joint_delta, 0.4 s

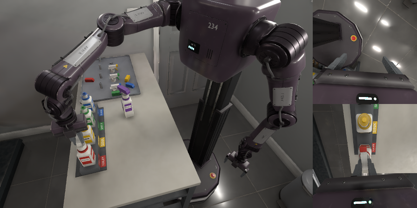R joints 89 5 -113 35 -75 19 53, 642 -132 1047, 0 1 -100, -94 34 0, 16. L joints -22 21 -58 34 8 -6 60, -59 281 568, -1 0 -100, 0 100 0, 110. Torso joints 903. Base. Camera 646 371 1625, -45 -56 -69, -78 63 0

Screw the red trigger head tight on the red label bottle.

R487503522495495473940485 L516474499448498523500500 T507 B500500500
